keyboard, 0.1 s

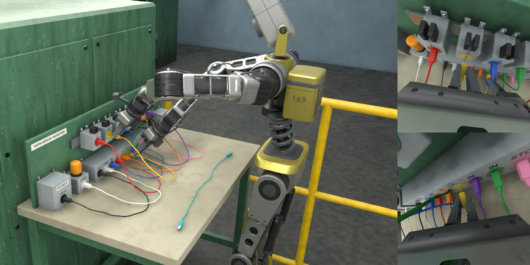R -215 765 1589, -66 75 -6, 36 39 85, 13. L -277 629 1463, -54 81 22, 39 1 92, 13. Base. Camera 809, 2 38 92, 100 -6 0

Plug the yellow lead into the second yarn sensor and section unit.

R> a5 w2 x11 L> a5 w2 x13
